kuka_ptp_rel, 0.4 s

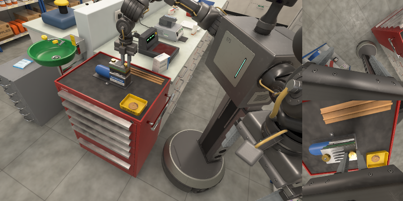R joints 116 22 -120 88 -71 24 98, 582 -219 1047, 0 0 -100, -82 57 0, 24. L joints -13 141 19 99 -79 48 119, 421 478 1255, 0 0 -100, 0 -100 0, 110. Torso joints 752. Camera 664 564 1576, -22 -66 -72, -97 21 10

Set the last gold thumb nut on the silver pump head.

R: PTP_REL {A1 -0.54, A2 0.31, A3 1.05, A4 -0.30, A5 -0.85, A6 -0.29, A7 43.04}
R: GRIP(33.7)
